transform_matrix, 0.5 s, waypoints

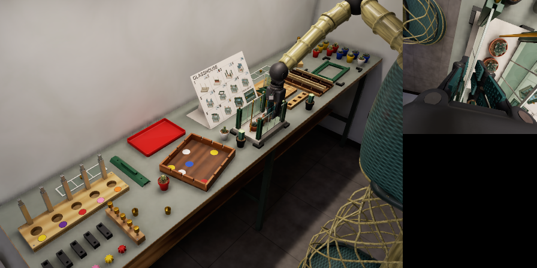R 651 -71 134, -1 0 -100, 100 -1 -1, 17. Base. Camera -72 1218 1134, 54 -57 -62, -73 -69 0
matrix: 0.011 1.000 -0.009 0.651 1.000 -0.011 0.002 -0.071 0.002 -0.009 -1.000 0.134; gripper: 0.017
base: 0.000 0.000 0.000

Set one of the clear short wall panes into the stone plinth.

matrix: 0.104 0.995 -0.001 0.663 0.995 -0.104 -0.001 -0.089 -0.001 -0.001 -1.000 0.232; gripper: 0.050
